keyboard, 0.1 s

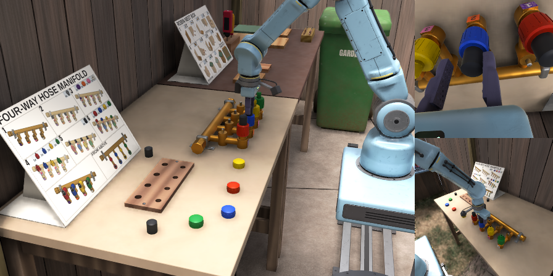R 129 563 1368, 0 100 1, -31 1 -95, 41. Camera 662, 0 44 90, 100 0 0

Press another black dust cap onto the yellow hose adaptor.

> a1 r5 s1
